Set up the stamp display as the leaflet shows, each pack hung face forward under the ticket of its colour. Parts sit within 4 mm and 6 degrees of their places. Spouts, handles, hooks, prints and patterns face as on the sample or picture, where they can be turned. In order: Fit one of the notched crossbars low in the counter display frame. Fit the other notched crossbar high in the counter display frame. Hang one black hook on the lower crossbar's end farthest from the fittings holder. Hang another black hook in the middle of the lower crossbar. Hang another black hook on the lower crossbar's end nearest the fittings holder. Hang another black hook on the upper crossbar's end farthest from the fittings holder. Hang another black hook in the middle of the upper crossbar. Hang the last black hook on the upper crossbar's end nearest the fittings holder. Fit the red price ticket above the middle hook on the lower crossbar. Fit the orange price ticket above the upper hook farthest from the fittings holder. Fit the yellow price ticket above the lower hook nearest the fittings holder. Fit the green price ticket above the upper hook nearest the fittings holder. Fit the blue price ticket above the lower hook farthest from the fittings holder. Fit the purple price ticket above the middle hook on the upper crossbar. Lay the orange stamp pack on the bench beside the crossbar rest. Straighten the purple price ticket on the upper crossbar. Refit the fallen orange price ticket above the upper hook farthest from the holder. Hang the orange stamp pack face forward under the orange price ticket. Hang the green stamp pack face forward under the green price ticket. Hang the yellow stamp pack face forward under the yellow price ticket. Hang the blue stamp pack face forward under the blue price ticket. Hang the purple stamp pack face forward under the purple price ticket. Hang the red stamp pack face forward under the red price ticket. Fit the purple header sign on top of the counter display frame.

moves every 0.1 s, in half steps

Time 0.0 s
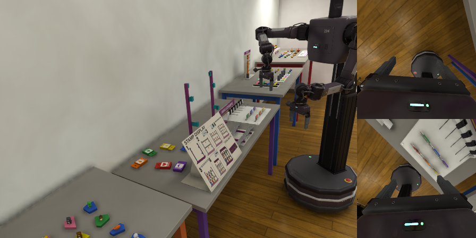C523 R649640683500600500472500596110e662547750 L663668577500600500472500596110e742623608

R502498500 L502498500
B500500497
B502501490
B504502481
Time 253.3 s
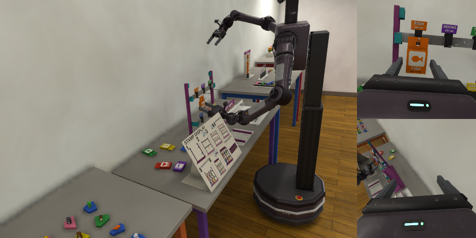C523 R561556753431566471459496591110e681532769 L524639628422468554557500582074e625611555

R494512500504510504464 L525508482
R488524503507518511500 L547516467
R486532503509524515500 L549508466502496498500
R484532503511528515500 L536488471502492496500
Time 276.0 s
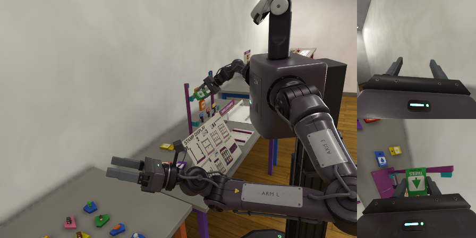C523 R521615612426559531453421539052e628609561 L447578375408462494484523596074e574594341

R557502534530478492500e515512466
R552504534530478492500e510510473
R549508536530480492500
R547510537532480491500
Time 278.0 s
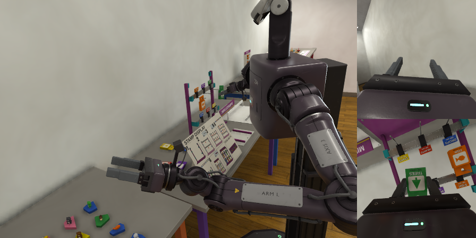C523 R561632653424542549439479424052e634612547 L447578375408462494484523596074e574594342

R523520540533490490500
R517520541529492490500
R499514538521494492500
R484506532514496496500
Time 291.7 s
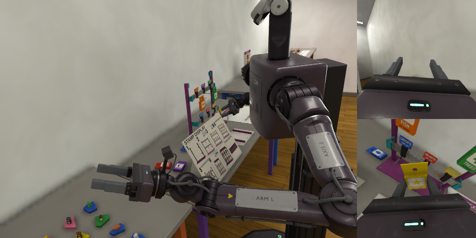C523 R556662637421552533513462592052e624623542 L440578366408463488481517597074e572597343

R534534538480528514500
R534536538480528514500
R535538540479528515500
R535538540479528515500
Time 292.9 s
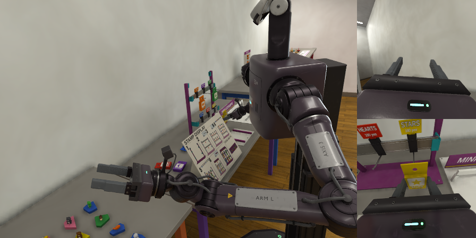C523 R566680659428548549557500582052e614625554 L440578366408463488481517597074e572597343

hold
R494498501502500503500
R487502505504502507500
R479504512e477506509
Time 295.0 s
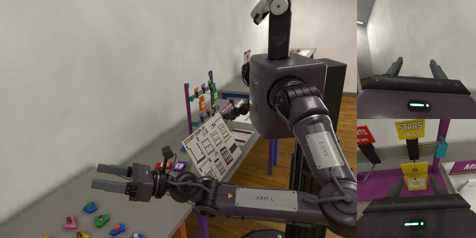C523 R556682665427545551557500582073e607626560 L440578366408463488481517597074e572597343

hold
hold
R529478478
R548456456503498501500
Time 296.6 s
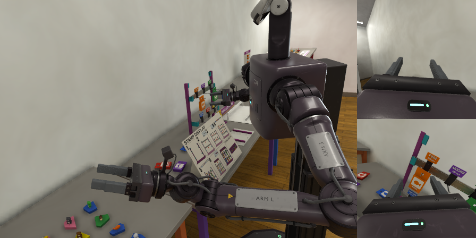C523 R535625618402507520514450585073e617631532 L440578366408463488481517597074e572597343

R451430436534472510500
R449432437534472510500
R450434439534472510500
R451438440534472510500
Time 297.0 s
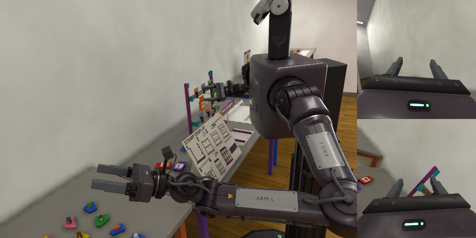C523 R523610604400498500501430571073e617630536 L440578366408463488481517597074e572597343

R451442440536474509500
R451444440536474509500
R451448440534474510500
R452452442534474510500
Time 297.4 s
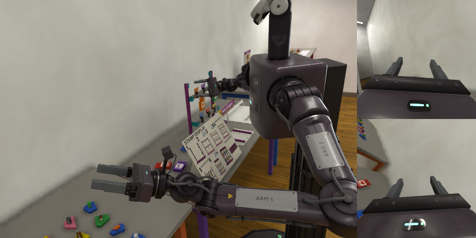C523 R512598590403494479495413549073e614629545 L440578366408463488481517597074e572597343

R452456445534474510500
R452458445534474510500
R450464446536474509500
R448470447537476511500
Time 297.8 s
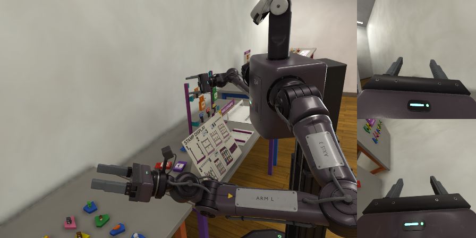C523 R500589578409495458494403523073e609625558 L440578366408463488481517597074e572597343

R448474450535476512500
R449480451535476512500
R450488453535478512500
R449496456536478514500
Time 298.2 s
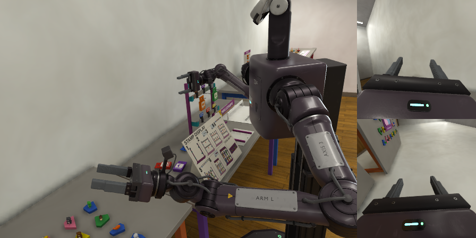C523 R488585567419501441502400496073e601619572 L440578366408463488481517597074e572597343

R446504459536478514500
R446512462536478514500
R446522467534478515500
R446534471535480517500
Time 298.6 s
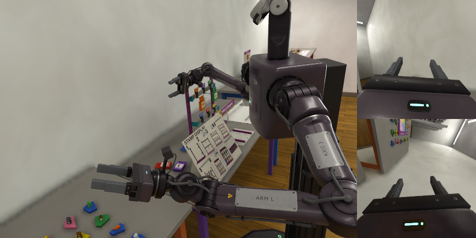C523 R475588559430510430516406470073e592608584 L440578366408463488481517597074e572597343

R446546476535480517500
R448556479533480518500
R454566488533482518500e452446528
R457572493531484517500
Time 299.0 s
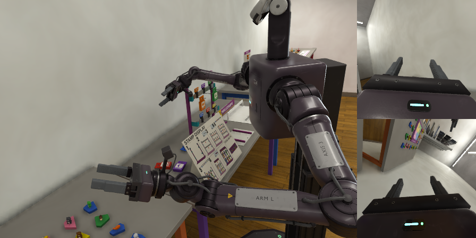C523 R464600554439521423533419451073e582594592 L440578366408463488481517597074e572597343

R461570497530484515500
R469570502530486512500
R475570505530486512500
R478576506534482510500
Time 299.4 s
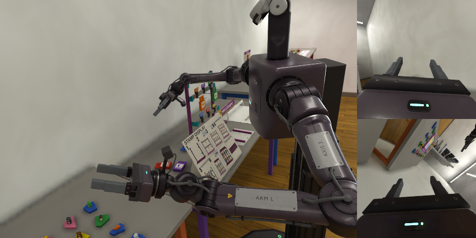C523 R456616555446533423548437439073e571586595 L440578366408463488481517597074e572597343

R482582508536480507500
R488584512537480504500
R496584516539480503500
R503582521540480502500
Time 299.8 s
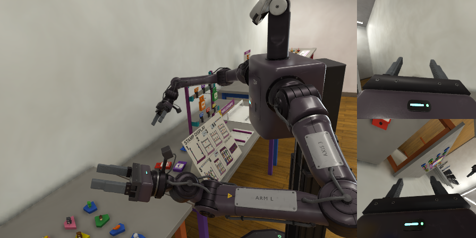C523 R452635558456552427560457433073e557586592 L440578366408463488481517597074e572597343

R511580526541480499500
R521576532541480495500
R527574535542482492500
R533570541542484489500
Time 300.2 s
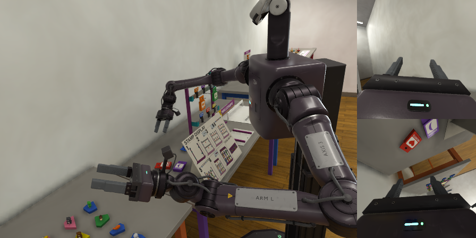C523 R455652565467574441569476432073e550585589 L440578366408463488481517597074e573597343

R541568543540484486500
R545562546539486487500
R551560549540488486500
R558556552541488483500
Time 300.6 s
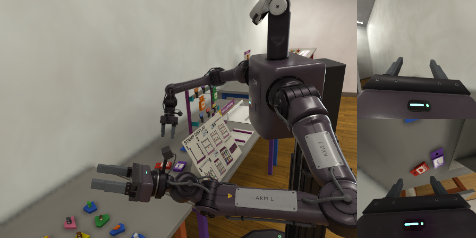C523 R463665574480589460574487434073e548584589 L440578366408463488481517597074e573597343

R561552553540488481500
R564550555539490480500
R570548557537490481500
R573544557537490481500
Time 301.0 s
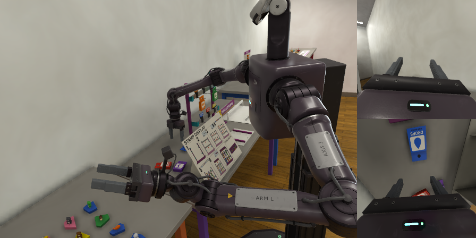C523 R479678588498600491579496439073e549584589 L440578366408463488481517597074e573597343

R572540556537492481500
R560532548529494483500
R546522536522496487500
R526510517
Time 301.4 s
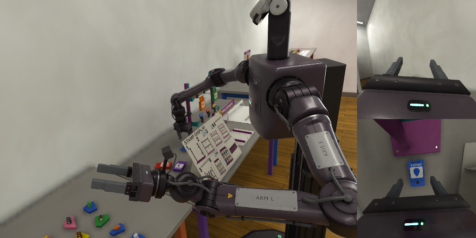C523 R491685598509599512582499443073e550585589 L440578366408463488481517597074e573597343

R509502504503500498500
hold
hold
R501520502
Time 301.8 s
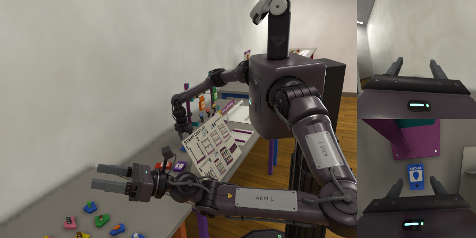C523 R492686599511598516582500443073e550585589 L440578366408463488481517597074e573597343

R503540505
R507546508
R507542508
R506536506
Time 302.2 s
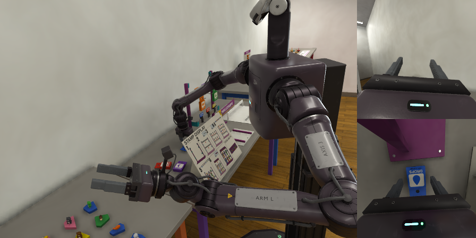C523 R493696601512598515582499443073e548589587 L440578366408463488481517597074e572597343

R505528504
R503514501
hold
hold
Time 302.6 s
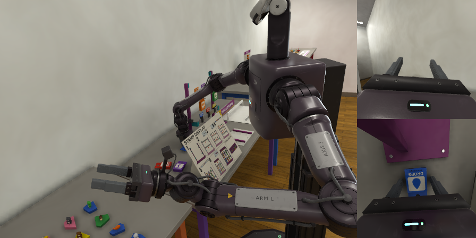C523 R493700601511598516582500443073e547591586 L440578366408463488481517597074e573597343

hold
R503498501500500500477
hold
R502498499
hold
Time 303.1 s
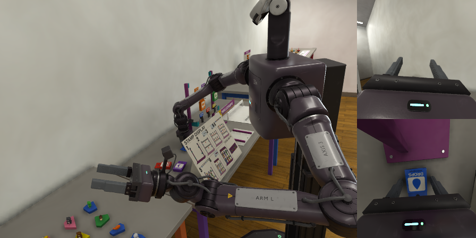C523 R493700601511598515582499443073e547591586 L440578366408463488481517597074e573597343

hold
hold
hold
hold
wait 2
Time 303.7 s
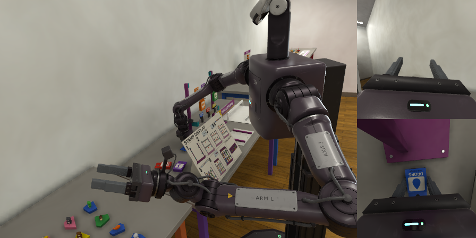C523 R493700601511598515582499443052e547591586 L440578366408463488481517597074e573597343

R501468497
R496438493497500502500
R478430478486502508500
R463436461476504514500
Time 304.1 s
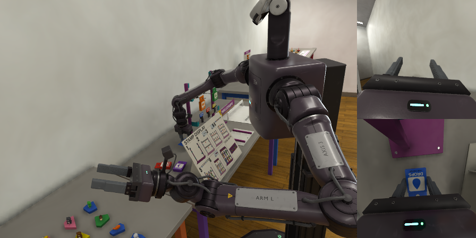C523 R491690599509599511582499442052e550586589 L440578366408463488481517597074e573597343

R453444455470504515500
R452450454470506515500
R451454452468506516500
R451454452468504516500
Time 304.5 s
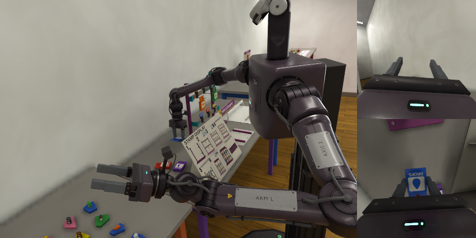C523 R479677588495599485580495440052e551584590 L440578366408463488481517597074e572597343

R453454455468504516500
R455454454468504516500
R455454454468506516500
R455456454466506517500
